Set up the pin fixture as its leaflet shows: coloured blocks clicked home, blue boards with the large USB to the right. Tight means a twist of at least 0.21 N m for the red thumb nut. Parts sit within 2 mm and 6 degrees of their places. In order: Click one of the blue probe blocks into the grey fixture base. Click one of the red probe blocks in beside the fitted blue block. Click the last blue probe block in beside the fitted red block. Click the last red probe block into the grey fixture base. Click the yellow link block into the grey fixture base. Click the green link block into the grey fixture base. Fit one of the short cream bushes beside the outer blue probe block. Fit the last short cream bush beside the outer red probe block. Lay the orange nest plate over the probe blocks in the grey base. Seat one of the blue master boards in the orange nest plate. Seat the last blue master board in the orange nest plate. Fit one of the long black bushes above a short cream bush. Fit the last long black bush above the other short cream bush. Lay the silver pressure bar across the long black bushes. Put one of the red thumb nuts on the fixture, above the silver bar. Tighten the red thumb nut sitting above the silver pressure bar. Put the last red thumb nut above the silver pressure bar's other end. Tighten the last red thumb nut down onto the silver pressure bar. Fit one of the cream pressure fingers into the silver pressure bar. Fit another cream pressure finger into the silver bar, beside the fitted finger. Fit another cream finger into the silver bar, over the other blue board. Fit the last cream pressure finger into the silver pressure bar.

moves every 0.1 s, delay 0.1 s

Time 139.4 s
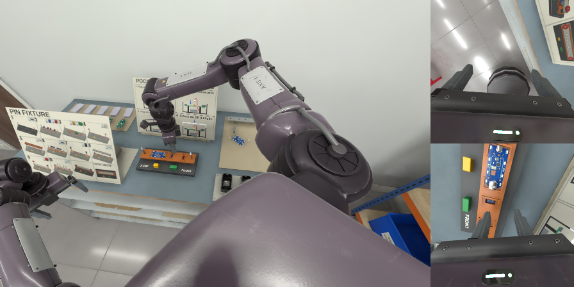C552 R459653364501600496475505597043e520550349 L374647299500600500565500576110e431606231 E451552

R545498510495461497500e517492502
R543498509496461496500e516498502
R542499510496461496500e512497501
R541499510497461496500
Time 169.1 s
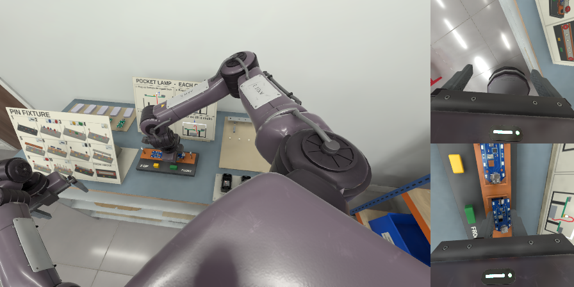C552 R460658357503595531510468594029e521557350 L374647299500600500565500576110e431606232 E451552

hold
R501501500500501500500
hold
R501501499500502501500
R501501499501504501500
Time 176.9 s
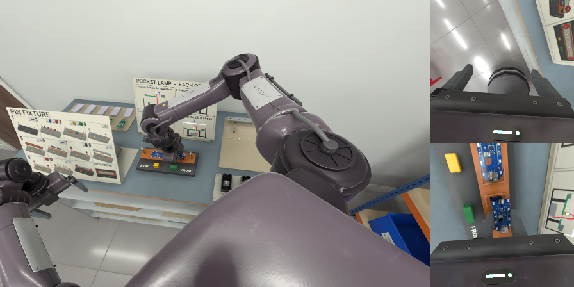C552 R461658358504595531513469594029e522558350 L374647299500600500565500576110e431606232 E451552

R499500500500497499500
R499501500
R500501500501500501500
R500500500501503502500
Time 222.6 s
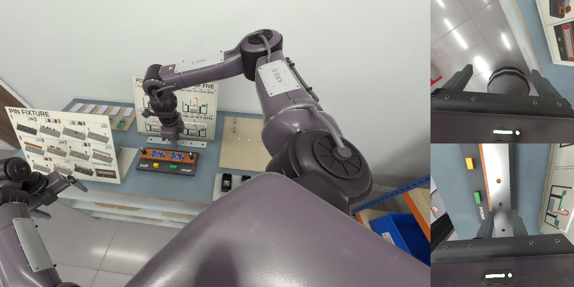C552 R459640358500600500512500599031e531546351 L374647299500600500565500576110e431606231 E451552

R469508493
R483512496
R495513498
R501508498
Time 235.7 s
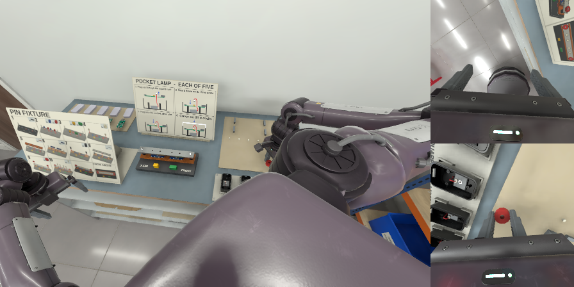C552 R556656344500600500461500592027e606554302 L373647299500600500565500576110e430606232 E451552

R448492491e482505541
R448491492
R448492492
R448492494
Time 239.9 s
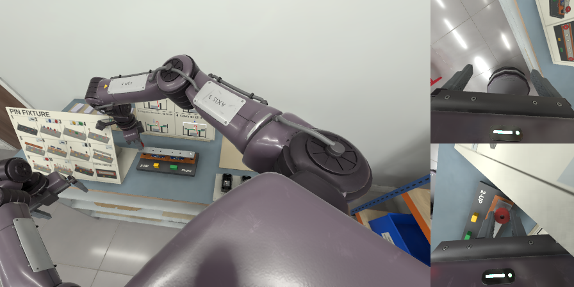C552 R421646361500600500461500592027e487552332 L374647299500600500565500576110e432606231 E451552

hold
hold
R502499498
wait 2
R502501498
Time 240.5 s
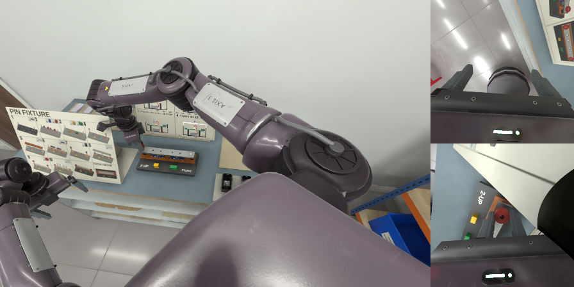C552 R421647361500600500461500592027e486553332 L374647299500600500565500576110e432606231 E451552

R502504498
R502504498
R502503499500503500500
R502501498500521500500
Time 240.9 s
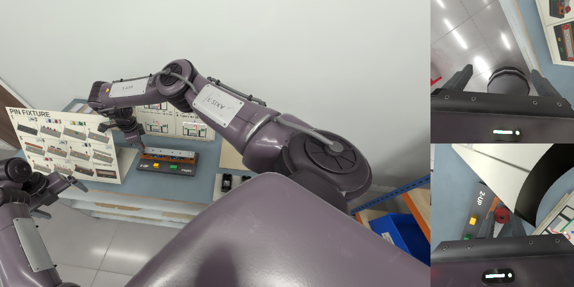C552 R421649361500600500462500592027e486554332 L374647299500600500565500576110e432606231 E451552

R502500498500540500500
R502500498500548500500
R502500498500549500500
R502500498500550500500
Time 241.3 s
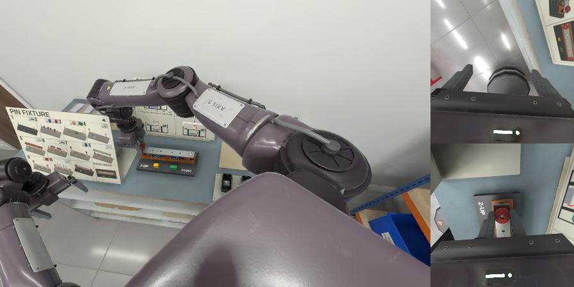C552 R421649361500600500528500596027e485558331 L374647299500600500565500576110e431606231 E451552

R502500498500547500500
R502500498500529500500
hold
hold
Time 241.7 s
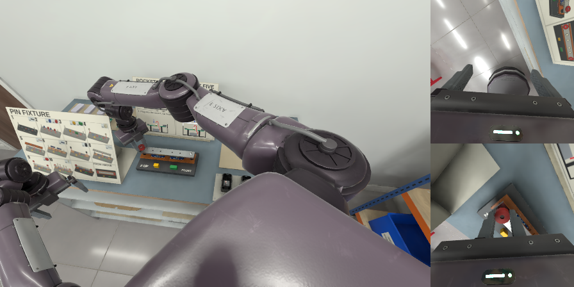C552 R421649361500600500567500574027e485560331 L374647299500600500565500576110e431606232 E451552

R502500498501500500500
hold
hold
R502500498500499500511
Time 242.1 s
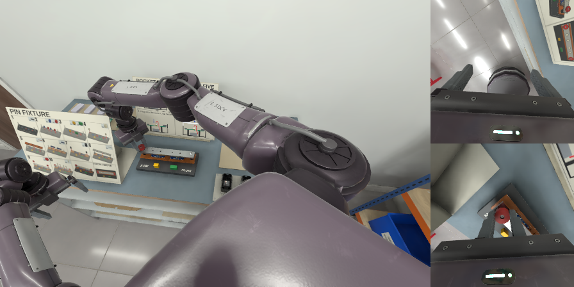C552 R421649361500600500568500574027e486560331 L374647299500600500565500576110e431606232 E451552

hold
hold
R502499498
hold
R502498498
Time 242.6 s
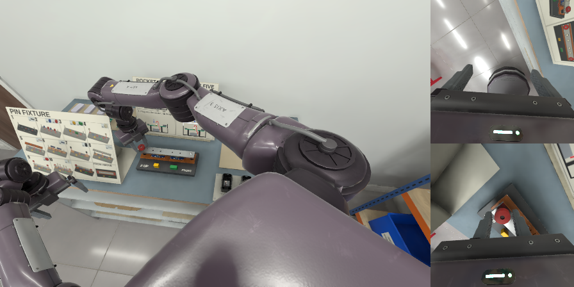C552 R421649361500600500567500574038e486560331 L374647299500600500565500576110e432606231 E451552

hold
hold
R503499498500497500500
R503499498500479500500e496496496
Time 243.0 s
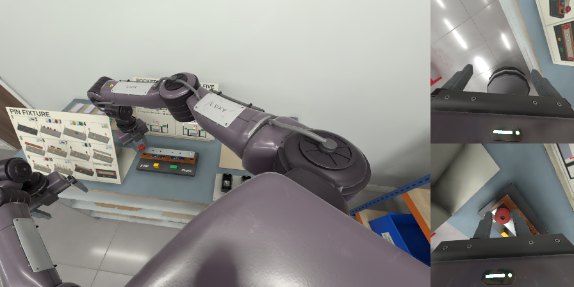C552 R421649361500600500567500574038e486560331 L374647299500600500565500576110e432606231 E451552

R502499498500460500500
R502498498500452500500
R502498497500450500500
R503499498500450500500
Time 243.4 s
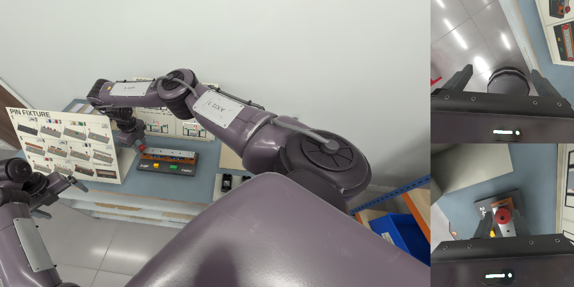C552 R421649361500600500523500597038e485558331 L374647299500600500565500576110e432606231 E451552

R503499498500450500500
R502499499500450501500e497491498
R502499498500454501500
R503499498500472500500
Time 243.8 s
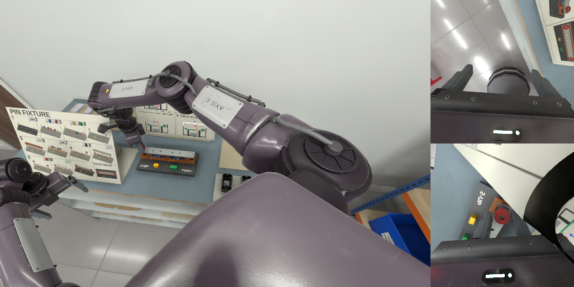C552 R421649361500600500449500586038e486553331 L374647299500600500565500576110e432606231 E451552

hold
R502499498500499500500
R502499498501500500462
hold
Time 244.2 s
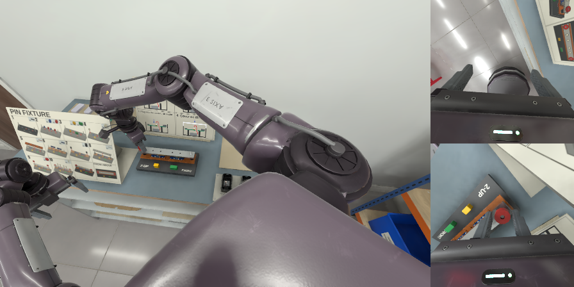C552 R421649360500600500429500571038e486552331 L374647299500600500565500576110e432606231 E451552

hold
hold
hold
hold
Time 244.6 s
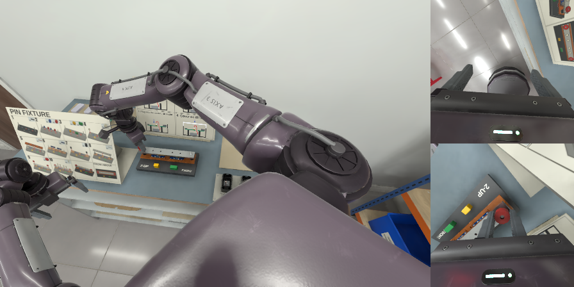C552 R421649360500600500429500571027e486551331 L374647299500600500565500576110e432606231 E451552

R502499498500503500500
R502499498500521500500
R502499498500540500500
R502499498500548500500
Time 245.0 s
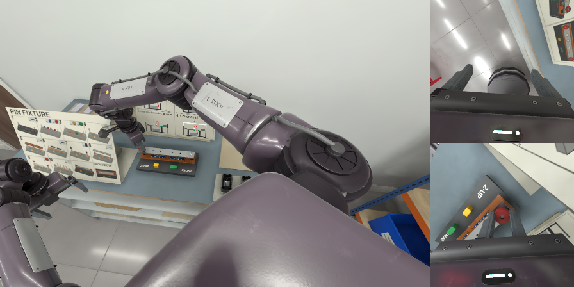C552 R421649361500600501440500580027e486552332 L375647299500600500565500576110e432606231 E451552

R502499498500550500500
R502499498500550500500
R502499498500550500500
R502499498500550501500
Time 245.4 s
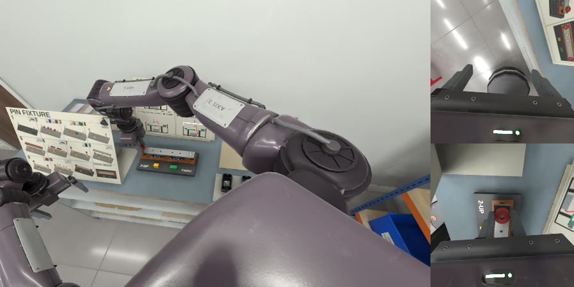C552 R421649361500600500519500598027e486558331 L374647299500600500565500576110e432606231 E451552

R502499498500546501500
R502499498500528500500
R502499498500510500500
hold
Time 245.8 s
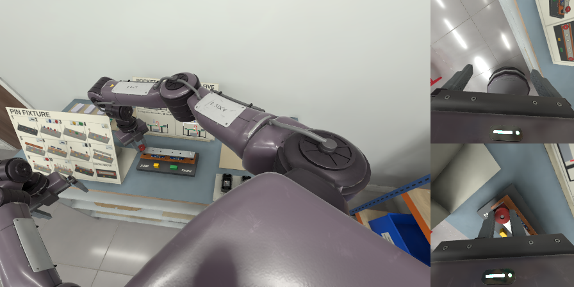C552 R421649361500600500567500574027e486560331 L374647299500600500565500576110e432606231 E451552

hold
R502499498500500500511
hold
hold
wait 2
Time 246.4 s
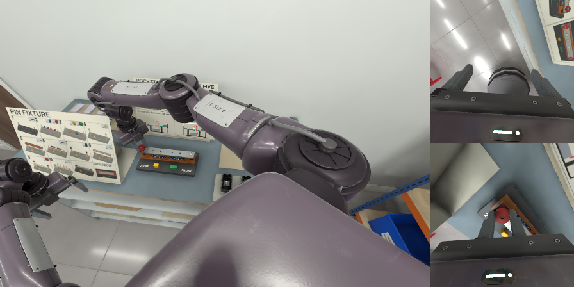C552 R421649361500600500567500574029e485560330 L374647299500600500565500576110e431606231 E451552

hold
R503499497500496500500
R503499498500479500500e497495497
R503499498500460501500
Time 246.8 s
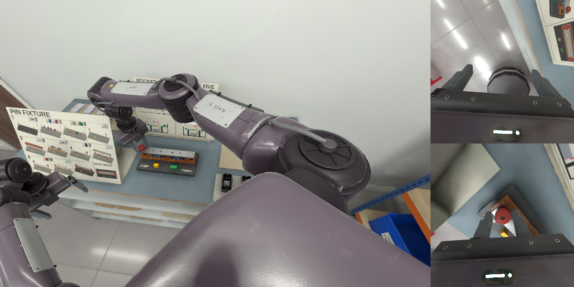C552 R421649361500600500562500578038e485559331 L374647299500600500565500576110e432606231 E451552

R503498498500452500500
R502499498500451500500
R501499497500450500500
R502499498500450500500
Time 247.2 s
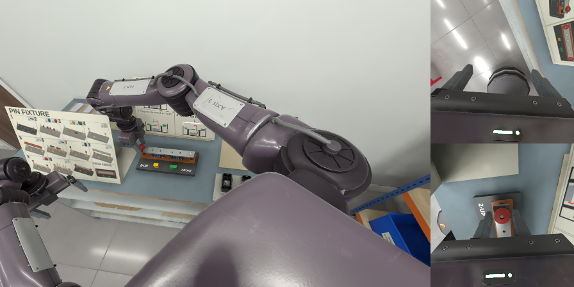C552 R421648361500600500505500600038e486555331 L374646299500600500565500576110e432606232 E451552

R502499498500450500500
R503499498500454500500
R503499498500472500500
R502499499501490500500
